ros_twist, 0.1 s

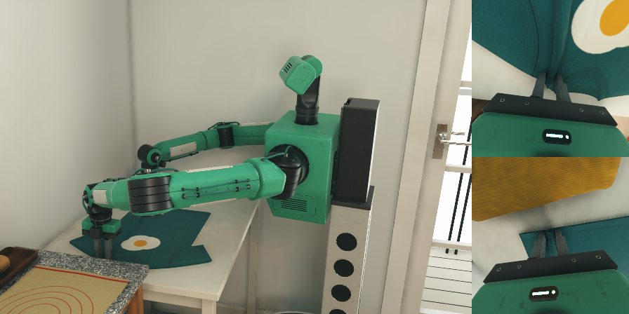R 646 -17 795, 1 0 -100, -99 -12 -1, 21. L 601 372 794, 0 0 -100, -99 -12 0, 21. Base. Camera -211 1498 1586, 30 -90 -32, -94 -33 3

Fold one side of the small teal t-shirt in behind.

right_twist: {linear: {x: 0.000, y: 0.000, z: 0.000}, angular: {x: 0.00, y: 0.00, z: 0.00}}
right_gripper: {position: 0.017}
left_twist: {linear: {x: 0.000, y: 0.000, z: 0.000}, angular: {x: 0.00, y: 0.00, z: 0.00}}
left_gripper: {position: 0.016}
cmd_vel: {linear: {x: 0.000, y: 0.000}, angular: {z: 0.00}}
